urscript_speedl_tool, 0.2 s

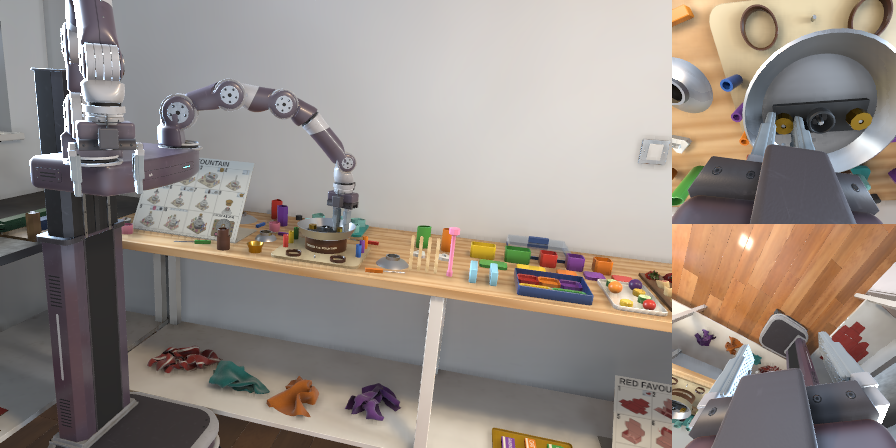R -415 201 940, 0 100 0, -87 0 -49, 94. L 43 447 1664, 0 100 -1, -86 0 51, 25. Base. Camera 1337, 1 25 97, 100 -6 0

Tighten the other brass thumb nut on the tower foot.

speedl(in_tool([0.000, 0.000, 0.000, 0.00, 0.00, 0.00]), a=5) # right
rq_move(0) # right
speedl(in_tool([0.000, 0.000, 0.000, 0.00, 0.00, 0.10]), a=5) # left
rq_move(212) # left
set_base([0.000, 0.000, 0.00])
